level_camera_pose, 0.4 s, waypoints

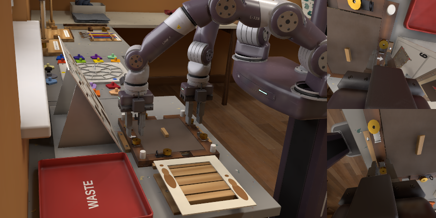R 132 495 1163, 0 100 0, -96 0 -29, 27. L -54 494 1044, 1 100 0, -96 1 -29, 26. Base. Camera 549, 2 37 93, 100 -6 0
R533624541500600500404500471027 L486623511501600500404501471026 B500500500

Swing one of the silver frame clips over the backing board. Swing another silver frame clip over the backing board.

R533628541500600500404500471027 L486628511501600500404501471026
